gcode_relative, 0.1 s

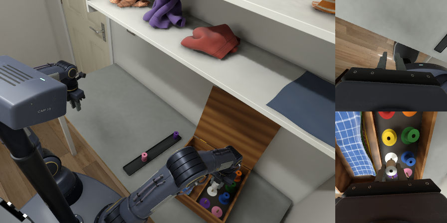R 424 -448 916, 0 0 -100, -13 -99 0, 29. L 361 317 1042, 0 0 -100, 0 -100 0, 23. Base. Camera -142 -393 1835, 65 28 -70, 48 -87 10

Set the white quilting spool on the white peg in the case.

T1 G91 G1 X-0.6 Y0.0 Z-2.7 A0.0 B0.0 C0.0 S24.0
